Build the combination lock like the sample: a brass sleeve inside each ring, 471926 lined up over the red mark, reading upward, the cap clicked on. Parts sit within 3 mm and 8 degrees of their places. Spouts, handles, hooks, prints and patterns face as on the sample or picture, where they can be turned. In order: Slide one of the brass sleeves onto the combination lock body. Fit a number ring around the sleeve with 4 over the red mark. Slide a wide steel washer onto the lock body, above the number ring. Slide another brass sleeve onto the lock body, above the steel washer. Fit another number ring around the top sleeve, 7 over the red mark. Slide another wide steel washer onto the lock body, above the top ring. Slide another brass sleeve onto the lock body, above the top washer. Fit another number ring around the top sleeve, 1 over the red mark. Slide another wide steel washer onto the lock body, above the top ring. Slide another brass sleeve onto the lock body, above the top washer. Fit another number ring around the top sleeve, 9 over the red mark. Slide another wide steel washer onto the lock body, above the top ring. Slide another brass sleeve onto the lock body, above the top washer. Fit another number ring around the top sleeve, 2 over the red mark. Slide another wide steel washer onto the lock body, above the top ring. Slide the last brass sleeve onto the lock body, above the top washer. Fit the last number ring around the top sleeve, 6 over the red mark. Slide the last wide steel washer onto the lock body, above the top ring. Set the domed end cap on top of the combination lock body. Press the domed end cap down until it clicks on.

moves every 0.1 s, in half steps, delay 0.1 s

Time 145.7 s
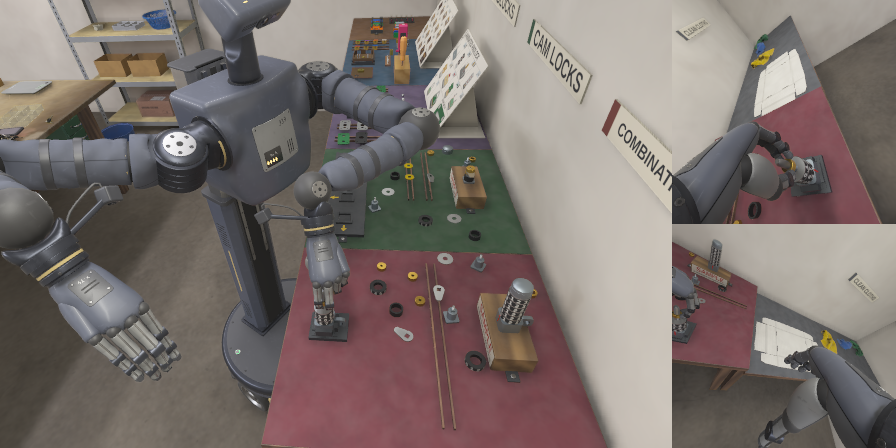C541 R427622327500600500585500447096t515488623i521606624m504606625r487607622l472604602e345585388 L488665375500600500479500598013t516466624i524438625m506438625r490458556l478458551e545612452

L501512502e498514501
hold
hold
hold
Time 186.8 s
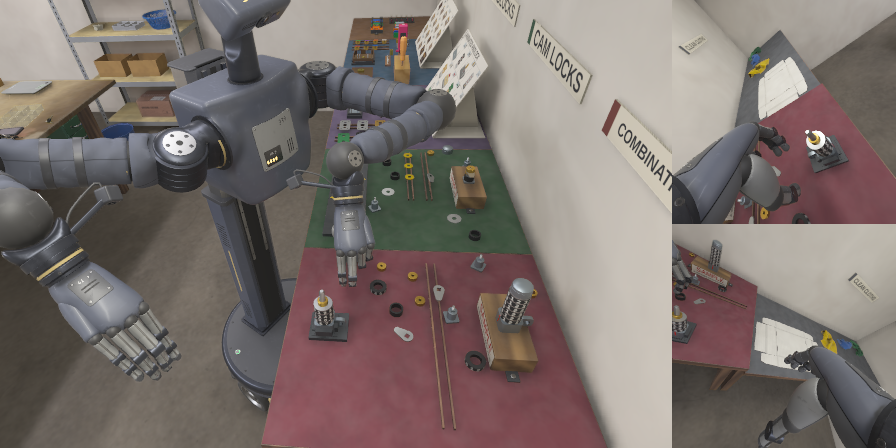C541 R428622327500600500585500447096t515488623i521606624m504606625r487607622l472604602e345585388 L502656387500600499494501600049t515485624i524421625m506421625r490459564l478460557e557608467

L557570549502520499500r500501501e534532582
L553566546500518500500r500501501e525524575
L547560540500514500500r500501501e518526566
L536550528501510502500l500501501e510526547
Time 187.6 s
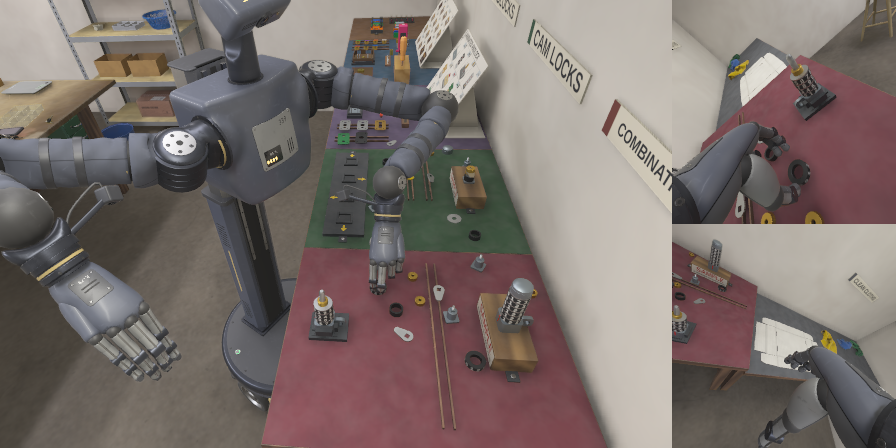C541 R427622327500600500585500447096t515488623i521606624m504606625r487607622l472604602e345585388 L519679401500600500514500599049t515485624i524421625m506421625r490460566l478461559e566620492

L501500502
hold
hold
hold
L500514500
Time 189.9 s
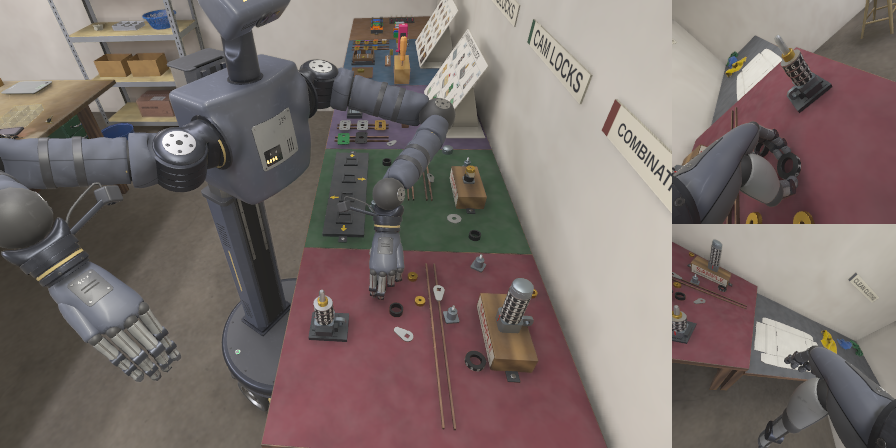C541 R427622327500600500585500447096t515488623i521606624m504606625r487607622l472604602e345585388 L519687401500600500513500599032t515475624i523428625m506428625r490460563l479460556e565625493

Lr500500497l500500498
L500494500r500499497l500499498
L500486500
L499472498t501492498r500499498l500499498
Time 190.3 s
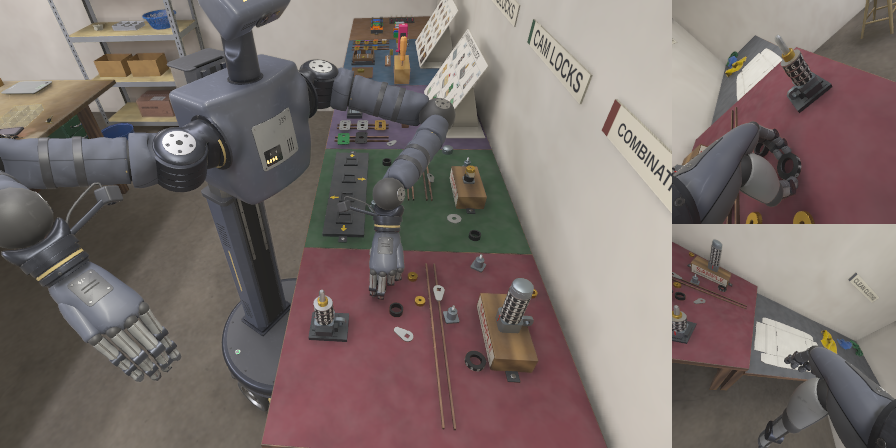C541 R427622327500600500585500447096t515488623i521606624m504606625r487607622l472604602e345585388 L519687401500600500513500599032t515476624i524428625m507428625r490460559l479460554e565625493

L495462496
L484448488
L471438477r500499499l500499499e498460462
L458430466e492458448
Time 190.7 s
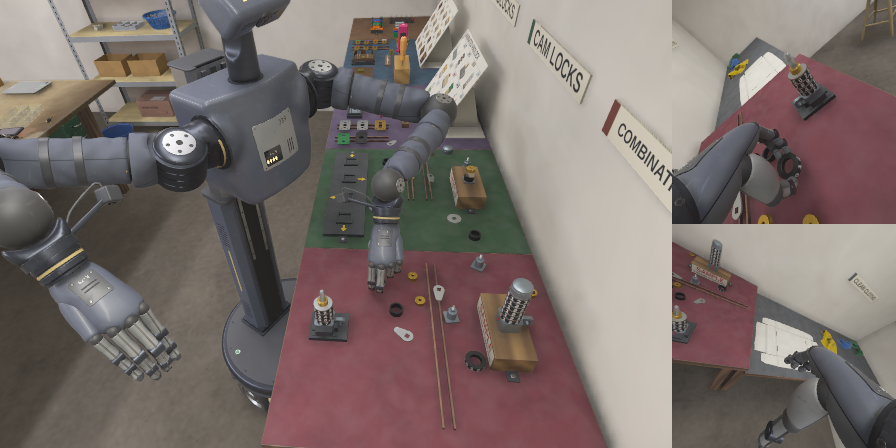C541 R428622327500600500585500447096t515488623i521606624m504606625r487607622l472604602e345585388 L518678400500600500513500599032t515476624i524428625m507428625r490459557l478459552e565621491

L452428458e485462440
L449428457r499499499
L449428457
L448430456
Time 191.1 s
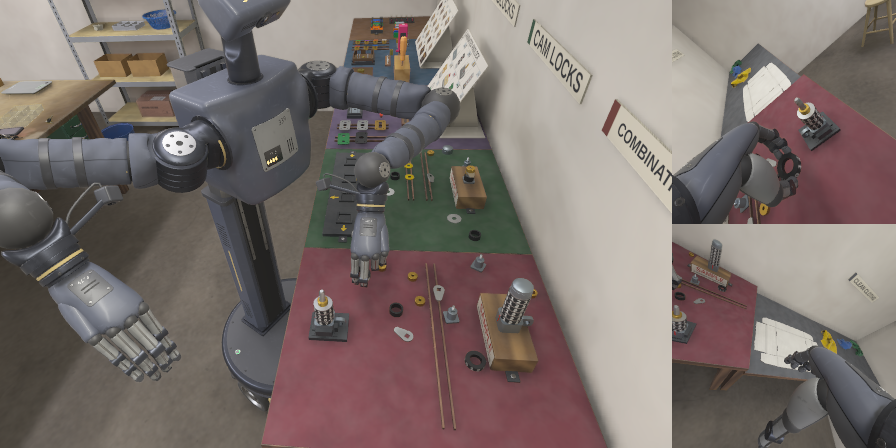C541 R427622327500600500585500447096t515488623i521606624m504606625r487607622l472604602e345585388 L507663391500600500513500599032t515476624i524428625m507428625r490458556l478458551e562612478

L447434454
L445446455500502500500
L446460456e464470447
L457474464
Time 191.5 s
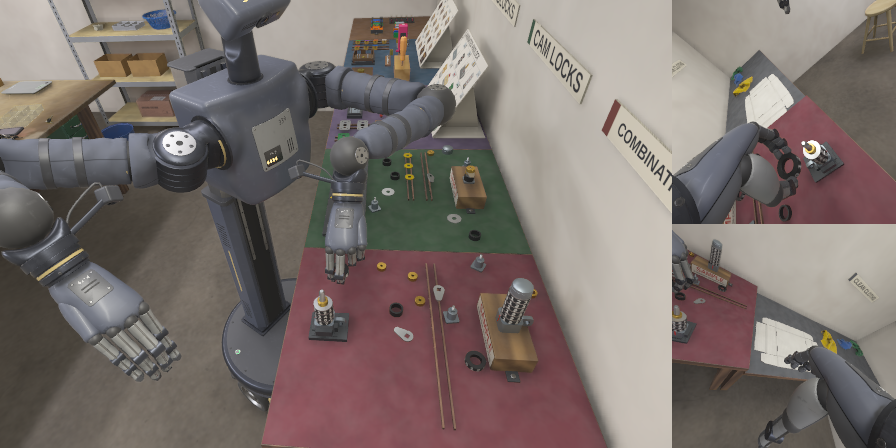C541 R427622327500600500585500447096t515488623i521606624m504606625r487607622l472604602e345585388 L496648381500600500514500599032t515476624i524428625m507428625r490458556l478458551e555604464

L470482475
L482490485
L491494491
hold
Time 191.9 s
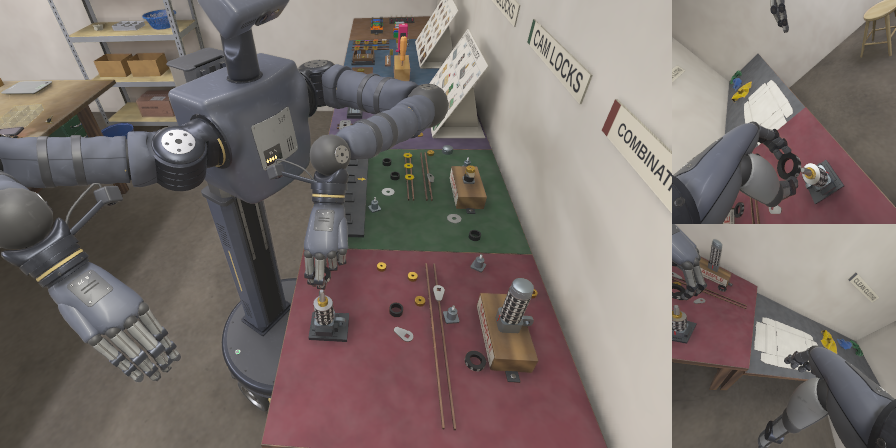C541 R427622327500600500585500447096t515488623i521606624m504606625r487607622l472604602e345584388 L488644375500600500514500599032t515476624i524428625m507428625r490458556l478458551e549601456

hold
Lt502492499r500499500
hold
hold
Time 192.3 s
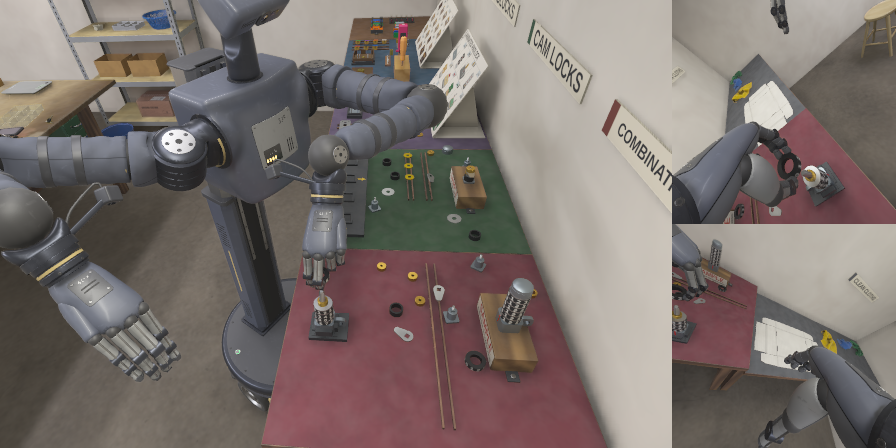C541 R427622327500600500585500447096t515488623i521606624m504606625r487607622l472604602e345584388 L488644375500600500514500599032t516476624i524428625m507429625r490457556l478458551e548601456

L501514502500506500500
L502530504500510500500
L502538504
L501540502
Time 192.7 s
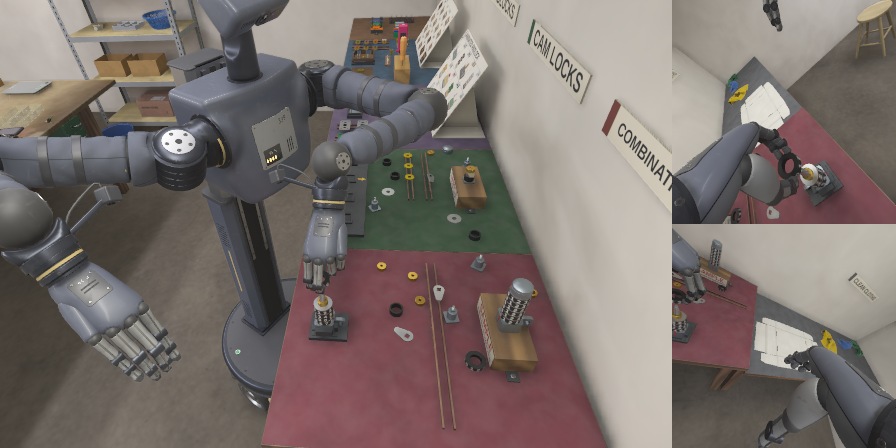C541 R427622327500600500585500447096t515488623i521606624m504606625r487607622l472604602e345584388 L488648375500600500519500598032t516476624i524428625m507429625r490457556l478458551e549603457

L500538500
L500536500
L500534500
L500532500
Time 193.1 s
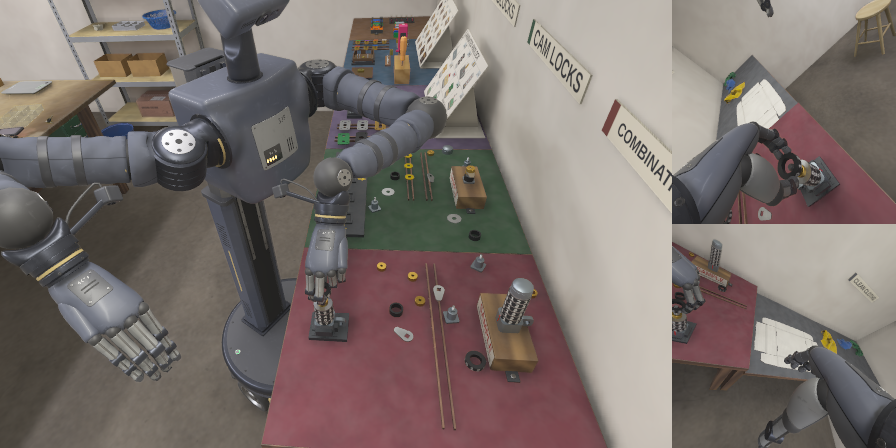C541 R427622327500600500585500447096t515488623i521606624m504606625r487607622l472604602e345584388 L488657375500600500519500598032t516476624i524428625m507429625r490457556l478458551e549608457

L500524500e500508500
L501514502
L500506500
L500506500
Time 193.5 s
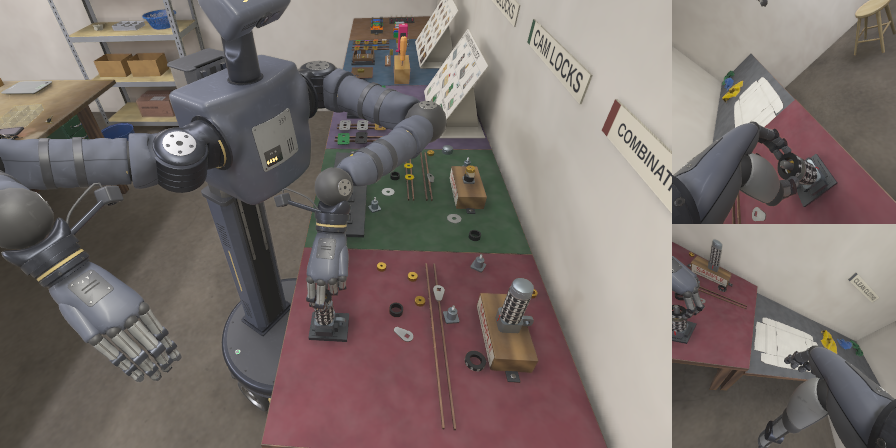C541 R427622327500600500585500447096t515488623i521606624m504606625r487607622l472604602e345585388 L488661375500600500519500598032t516476624i524428625m507429625r490457556l478458551e549611457

L500510500t500492498
L501512502
L501510502
L500506500
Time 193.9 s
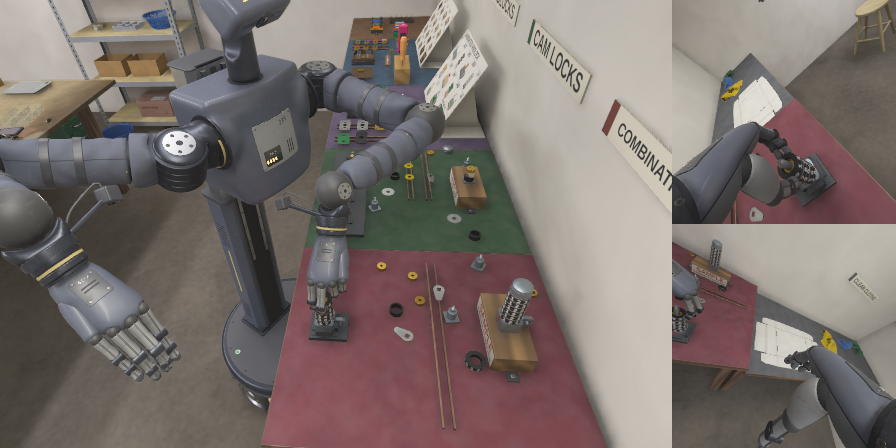C541 R427622327500600500585500447096t515488623i521606624m504606625r487607622l472604602e345585388 L488663375500600500519500598032t516476624i524428625m507429625r490457556l478458551e549612457

L500504500
hold
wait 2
L500498500t500496500i499502500m500502500
L500496500t500500501i500501500m500501500
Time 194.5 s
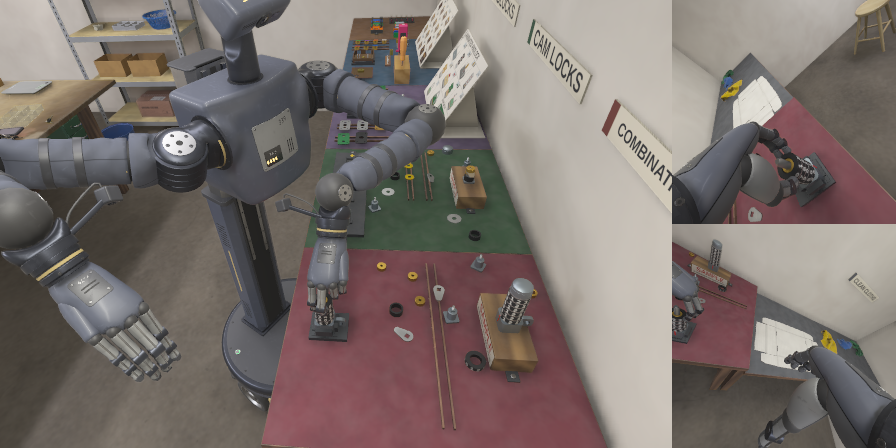C541 R427622327500600500585500447096t515488623i521606624m504606625r487607622l472604602e345585388 L488664375500600500519500598032t516476624i524428625m507429625r490457556l478458551e549613457

L498492501t500501500i500499500m500498500
L498488501t500502500i500497500m500497500
L500478500t500503499i500496500m500496500
L501468502t500506500i500494500m500495500r500501502l500501501
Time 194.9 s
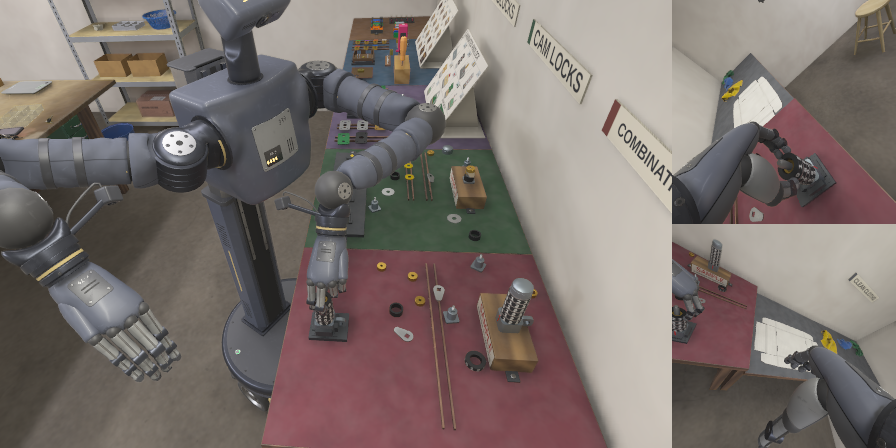C541 R427622327500600500585500447096t515488623i521606624m504606625r487607622l472604602e345585388 L488663375500600500518500598036t516478624i524427625m507427625r490457556l478458551e549612457

L501456502t500506500i500496500r500500504l501502504
L500446500r500501504l500501503
L500450500m500499500r500503504l501502505
L500462500r500502504l500500503e501474502
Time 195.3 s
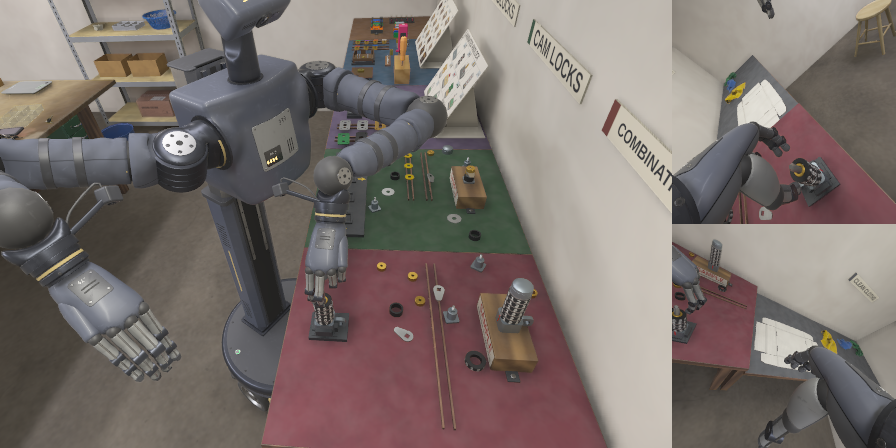C541 R427622327500600500585500447096t515488623i521606624m504606625r487607622l472604602e345585388 L488653375500600500518500598047t516484624i524422625m507422625r490458560l478459554e549607457

L500480500r500502504l500500502e501482502
Lr500500502l500500502
Lr500500502
hold
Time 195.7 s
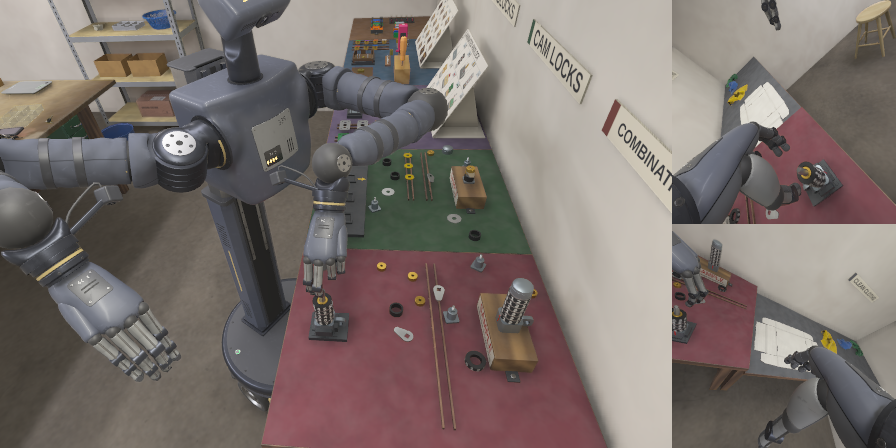C541 R427622327500600500585500447096t515488623i521606624m504606625r487607622l472604602e345585388 L488648375500600500519500598048t516485624i524421625m507422625r490460564l478460558e549603457

hold
Lt499503501i499496501m499504498r500500501
Lt499511501i496487501m498520488
Lt500520500i495479500m499532468
Lt500522498i494479498m500527459l501501501
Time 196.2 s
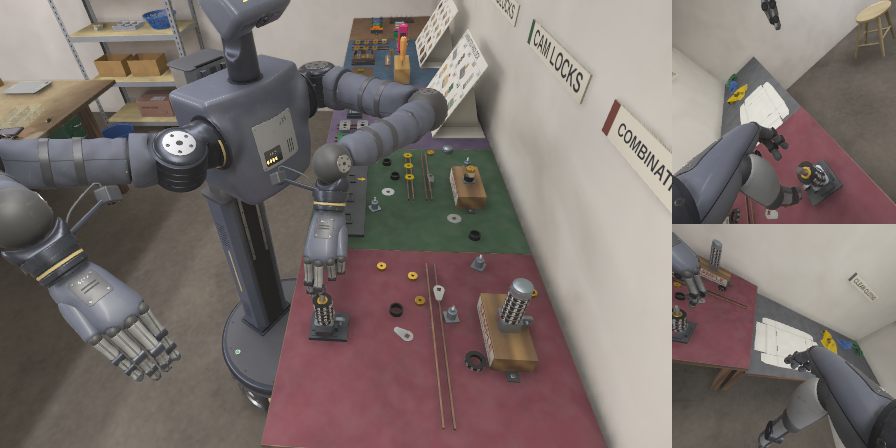C541 R427622327500600500585500447096t515488623i521606624m504606625r487607622l472604602e345585388 L488648375500600500519500598053t515492625i521412627m505436617r490460566l478460559e549603457

Lt500517498i495487497m501513468
Lm501503486
Lm501502493
Lm500500495
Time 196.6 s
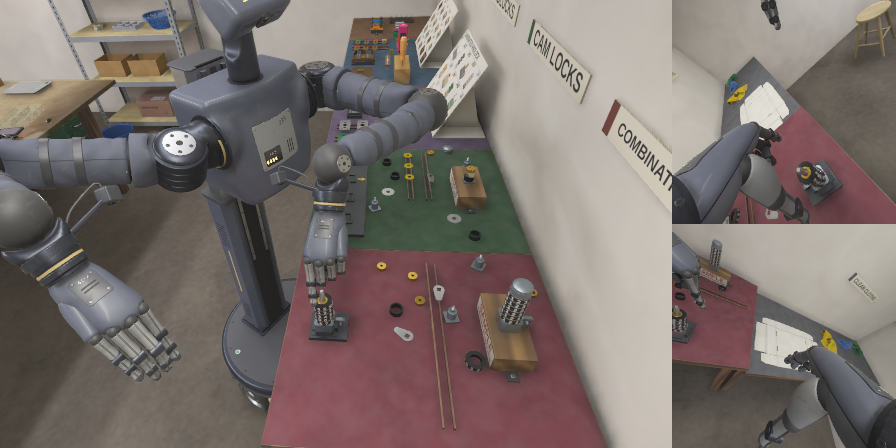C541 R427622327500600500585500447096t515488623i521606624m504606625r487607622l472604602e345585388 L488648375500600500519500598071t515512623i516395624m506457579r490460566l479461560e549603457

L504500503t500491501i499504501
L514504513500498500500t500488502i499511502
L525510525501496502500t500486500i500512501
L543514540501492502500t500489496i500513496
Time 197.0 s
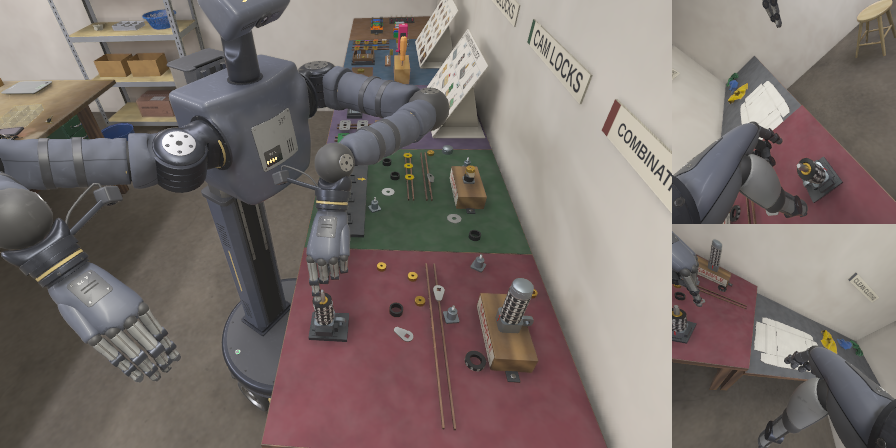C541 R427622327500600500585500447096t515488623i521606624m504606625r487607622l472604602e345585388 L490649377500600500517500598058t515503625i515403626m506456574r490460566l479461560e550604458

L557518553500490500500t500489489i500510491
L564522563500488500500t501488484i501513483
L569526567500488500500t500494489e543510582
L572526568500488500500t500495492i500503492
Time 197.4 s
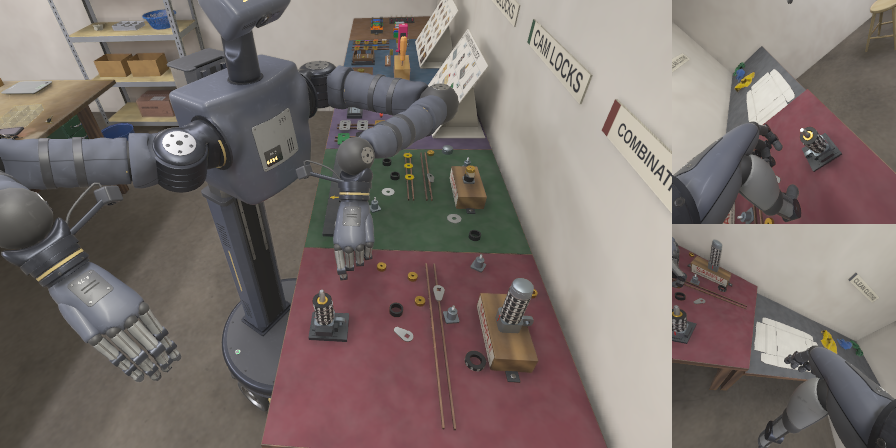C541 R427622327500600500585500447096t515488623i521606624m504606625r487607622l472604602e345585388 L503653389499600500509500600033t516486611i516421612m506456574r490460566l479461560e559607471

L570524569500488500500t500497498i500500501
L570526569501486502500t501489498i501508500m500500497r500499498l500500498
L573526570503486501500t500498500i500504498m500500499r500499500l500500499
L573526570502488499500t501492498i502509495m500500498r500499498l500499498e515504597
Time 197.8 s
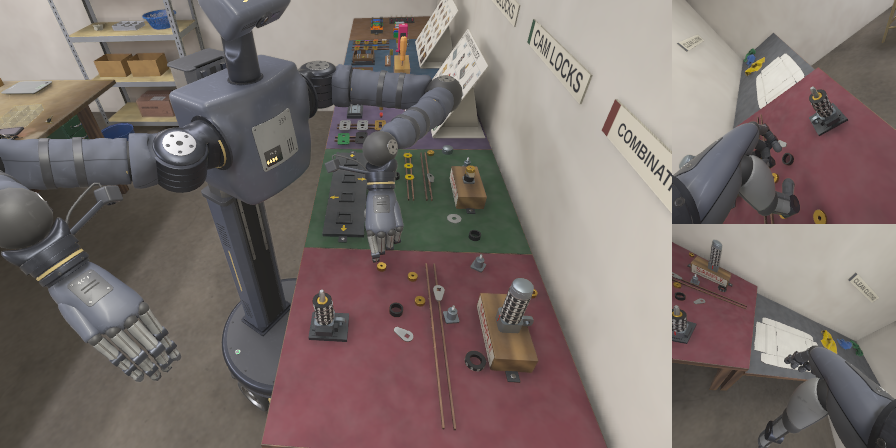C541 R427622327500600500585500447096t515488623i521606624m504606625r487607622l472604602e345585388 L518659404499600500499500600023t516479607i516426609m506456573r490460565l479461559e567610491

L570526569500488500500t500505500i500495500m500500502r500500501l500500501
L572524568500486500500t500505500
L572526568502486499500
L572526568503488501500
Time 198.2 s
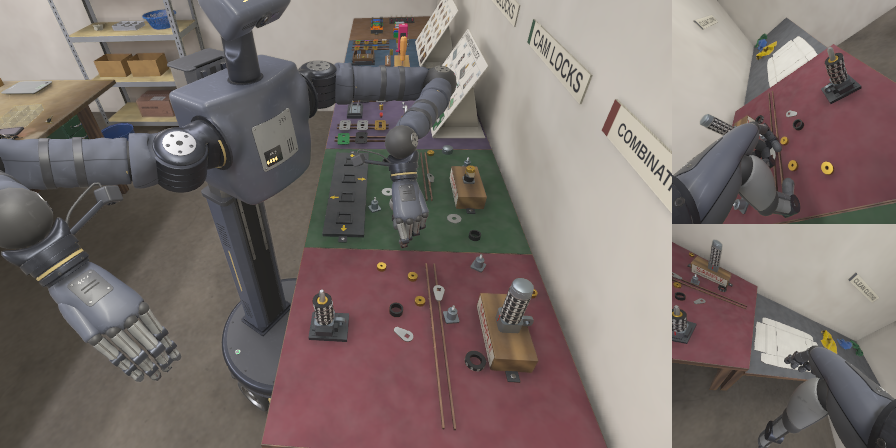C541 R427622327500600500585500447096t515488623i521606624m504606625r487607622l472604602e345585388 L535665420499600499489500599027t516482607i517423608m506456574r490460566l478461559e569612514

L570526569501488502500
L572526568500488500500e478494589
L572526568500488500500
L572524568500486500500
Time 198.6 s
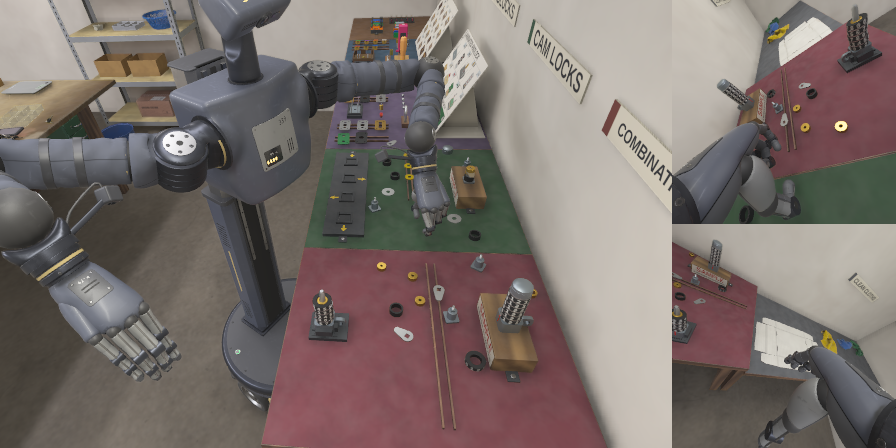C541 R428622327500600500585500447096t515488623i521606624m504606625r487607622l472604602e345585388 L551671435499600500480500598029t516483607i516423608m506456575r490460566l478461559e565613535

L570526569500486500500
L572524568500486500500
L572526568500488500500
L567524564500488500500
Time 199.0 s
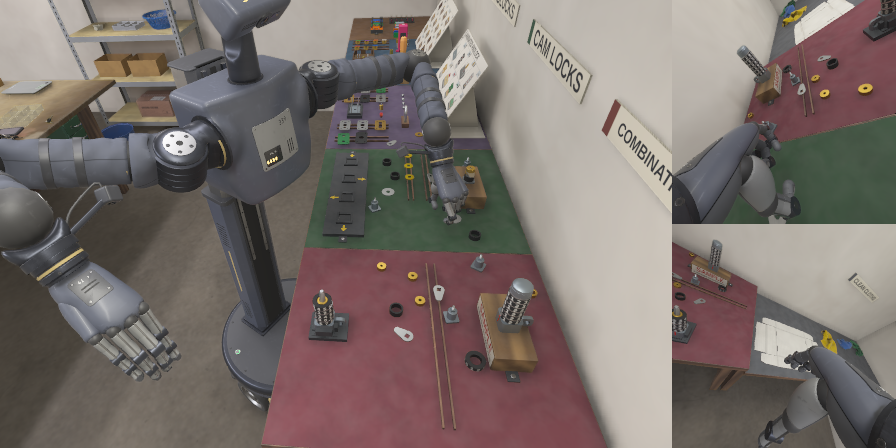C541 R427622327500600500585500447096t515488623i521606624m504606625r487607622l472604602e345585388 L567676450498600499469500595029t516483607i516423608m506456575r490460566l478461559e558613551

L558524555500488500500
L543524540500492500500
L526524527502496499500
L514518513
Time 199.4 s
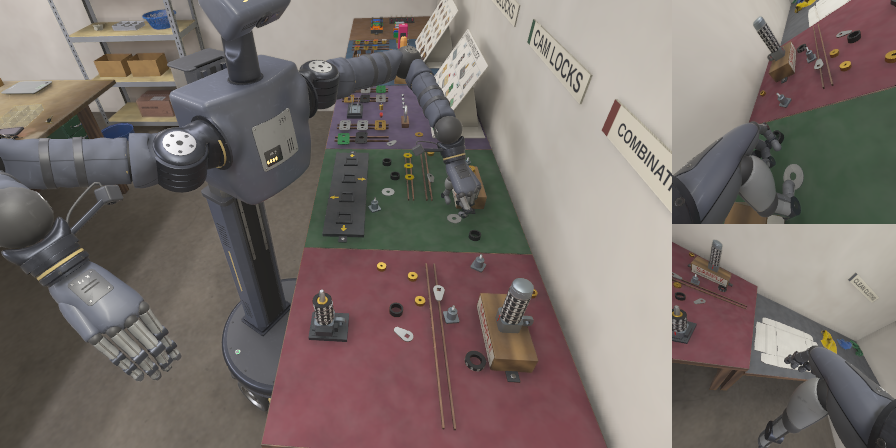C541 R428622327500600500585500447096t515488623i521606624m504606625r487607622l472604602e345585388 L578682461498600499463500593029t516483607i516423608m506456575r490460566l478461559e553612559

L507510505500498500500
L501504502
hold
hold
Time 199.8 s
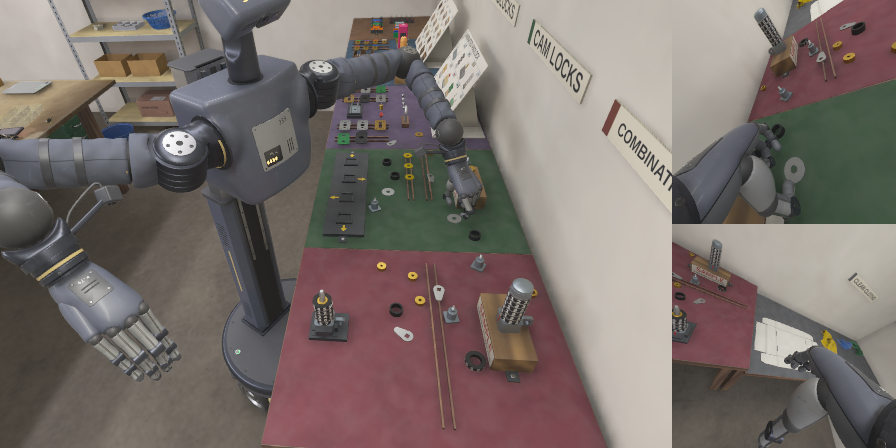C541 R427622327500600500585500447096t515488623i521606624m504606625r487607622l472604602e345585388 L579684463498600499462500592029t516483607i516423608m506456575r490460566l478461559e552613560

hold
L500514500
L500526500
L500528500
L502524499
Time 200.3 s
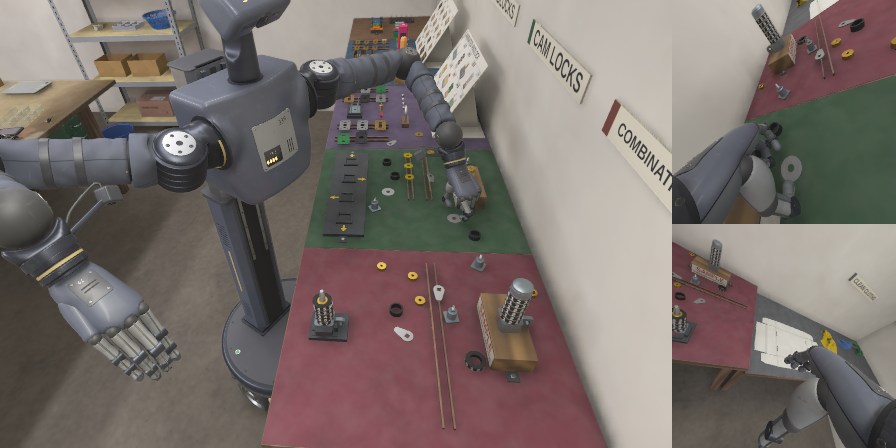C541 R427622327500600500585500447096t515488623i521606624m504606625r487607622l472604602e345585388 L579687463498600499462500592029t516483607i516423608m506456575r490460566l478461559e552614559

L500520500
L500514500
L500508500
hold
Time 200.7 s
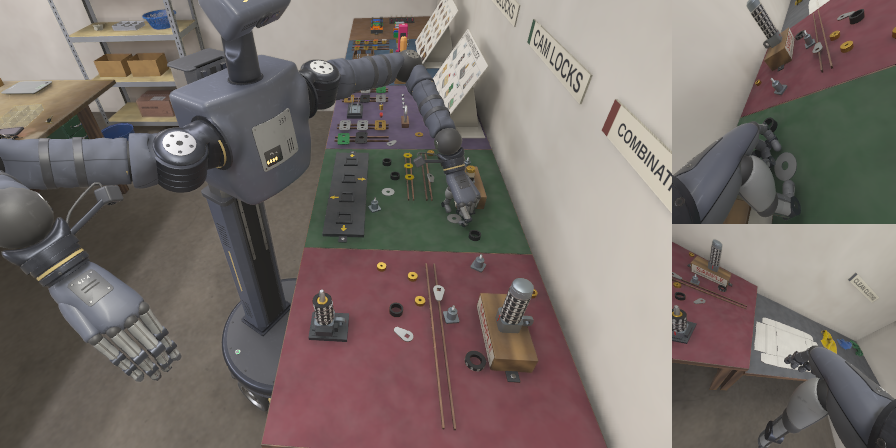C541 R427622327500600500585500447096t515488623i521606624m504606625r487607622l472604602e345585388 L579691463498600499462500592029t516483607i516423608m506456575r490460566l478461559e553615558

hold
Lt501494500i500505500
hold
Li500505500
Li501505500
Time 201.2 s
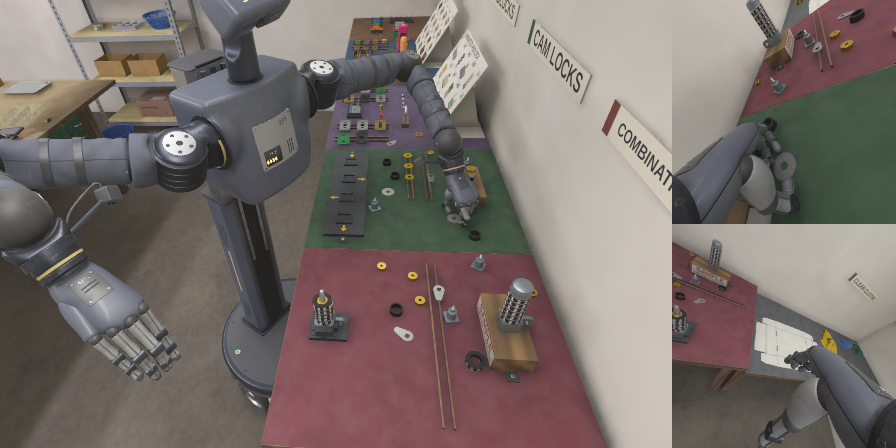C541 R427622327500600500585500447096t515488623i521606624m504606625r487607622l472604602e345585388 L579691462498600499462500592023t517479607i516426608m506456575r490460566l478461559e553615558

Li501505500
Lt499503500i500501500
Lt499499499i500503499m500500499r500500499l501500499
Lt500495498i501505498m501500497r500500497l501500497
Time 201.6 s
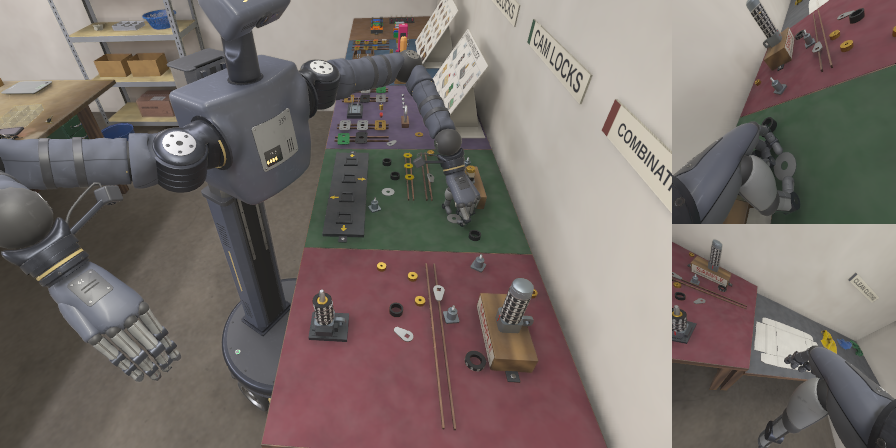C541 R427622327500600500585500447096t515488623i521606624m504606625r487607622l472604602e345585388 L579691462498600499462500592021t517479607i517430608m506456575r490460566l478461559e553615558

Lt500491497i501509497
Lm500500497r500500497l501500497
Lm500500497r500500497l501499498
Lm500500497l501499498
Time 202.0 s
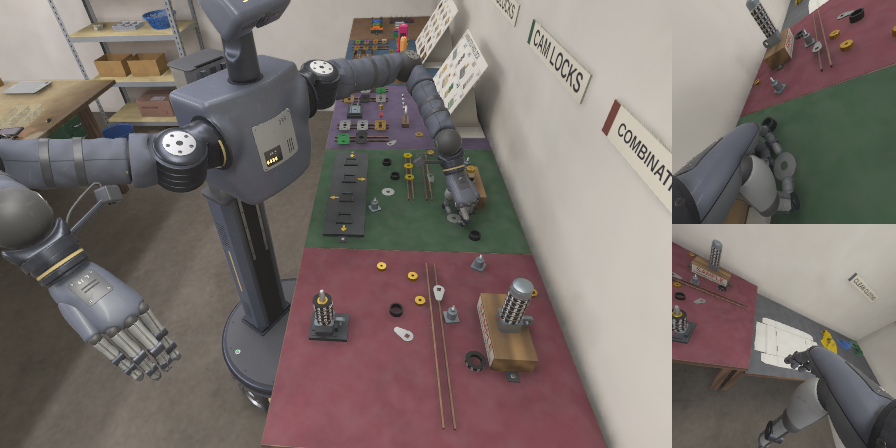C541 R427622327500600500585500447096t515488623i521606624m504606625r487607622l472604602e345585388 L579692463498600499462500592021t517479607i517430608m507456571r490460563l479461556e553615558

Lm500500497r500500497l500500498
hold
Lm500500497r500499497l500500498
L500498500
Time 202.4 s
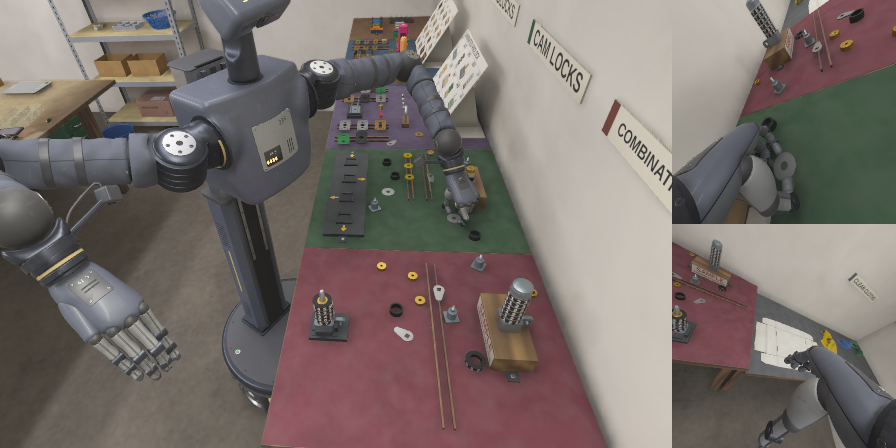C541 R427622327500600500585500447096t515488623i521606624m504606625r487607622l472604602e345585388 L579692463498600499462500592021t517479607i517430608m506456567r490460559l479461553e553615558

L500490500m500500497r500499498
L499478498m500500497r500499498l500499499
L495466496e499486503
L483460482500502500500m500499499r499499499l500499499e504486498
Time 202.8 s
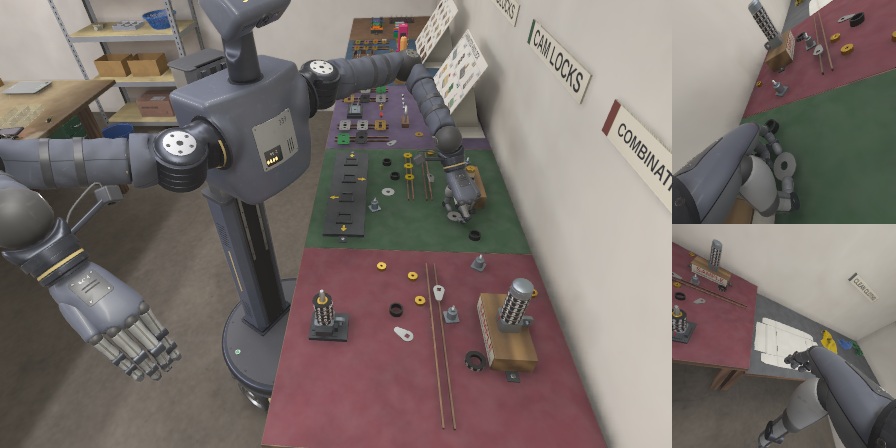C541 R428622327500600500585500447096t515488623i521606624m504606625r487607622l472604602e345585388 L579688462498600499462500592021t517478607i517429608m506456564r490459557l479460552e553614559

L465460465e510496485
L446464448501504502500e520498473
L432470435499504503500
L427470430499504503500
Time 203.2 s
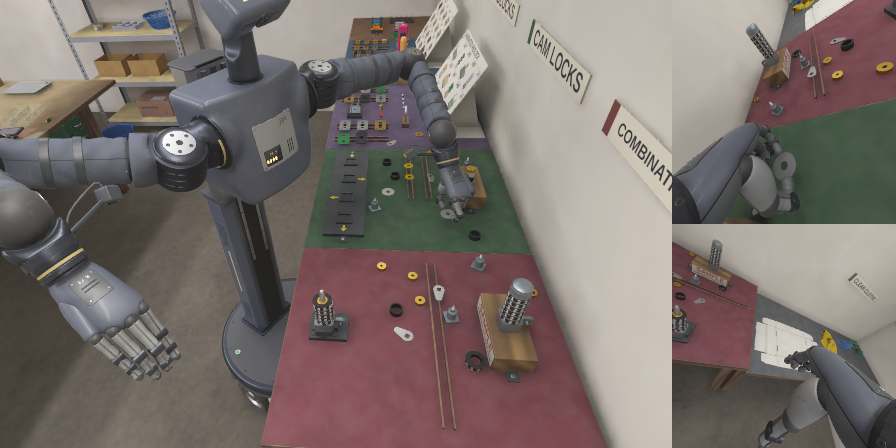C541 R427622327500600500585500447096t515488623i521606624m504606625r487607622l472604602e345585388 L570680453498600499464500593021t517478607i517429608m506455563r490458556l478459551e555613555

L426472429499504503500
L426472429498504501500
L427472430498504501500
L427472430499504503500e529498411
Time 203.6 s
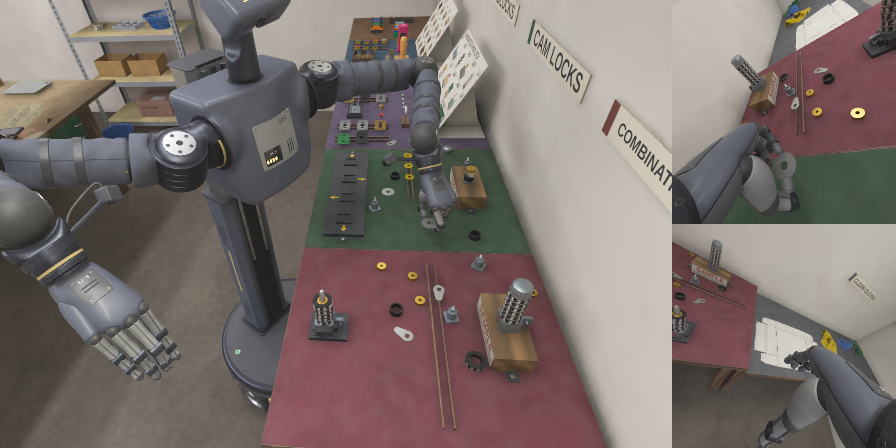C541 R427622327500600500585500447096t515488623i521606624m504606625r487607622l472604602e345585388 L553674438496600499467500594021t517478607i517429608m506455563r490458556l478459551e562615542

L426470429499504503500
L426470429499504503500
L427472430499504503500
L427472430498504501500
